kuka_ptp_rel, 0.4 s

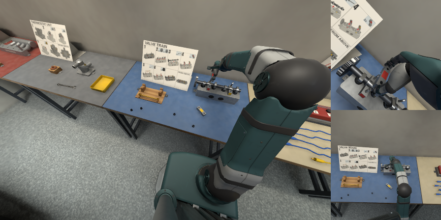R joints -2 21 100 16 0, 676 36 181, 11 0 -99, 99 3 11, 72, tips 16 7 125, 21 95 127, 4 92 125. Torso joints 602. Base. Camera 7 191 680, 52 14 -84, 26 -97 0

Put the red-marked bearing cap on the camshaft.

PTP_REL {A1 -0.09, A2 0.64, A3 1.02, A4 -1.08, A5 0.14}
GRIP(57.6)
